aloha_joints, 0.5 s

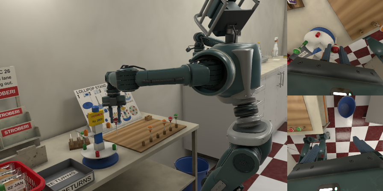R joints 142 89 -117 124 -75 110 -143, 307 -383 318, 0 0 -100, 0 -100 0, 110. L joints 91 42 -98 86 -91 93 -16, 501 261 164, -10 15 -98, -86 -51 1, 25. Torso joints 390. Base. Camera -250 1166 565, 52 -82 -24, -85 -53 -6
[1.584, 0.732, -1.706, 1.497, -1.588, 1.623, -0.278, 0.23, 2.474, 1.547, -2.041, 2.159, -1.304, 1.916, -2.488, 1.00, 0.390, 0.000, 0.000, 0.000]

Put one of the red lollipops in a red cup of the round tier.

[1.594, 0.713, -1.706, 1.293, -1.637, 1.593, -0.733, 0.19, 2.475, 1.547, -2.040, 2.159, -1.303, 1.917, -2.487, 1.00, 0.390, 0.000, 0.000, 0.000]
